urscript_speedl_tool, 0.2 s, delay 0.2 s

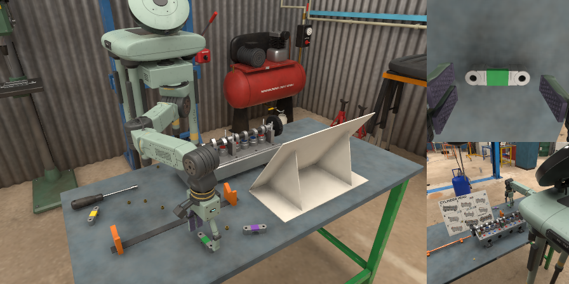R -41 611 590, 0 100 0, 59 0 -81, 88. Base. Camera 652, -1 47 88, 100 3 0

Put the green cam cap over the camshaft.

speedl(in_tool([0.000, 0.000, 0.025, 0.00, 0.00, 0.00]), a=5)
rq_move(69)
set_base([0.000, 0.000, 0.00])
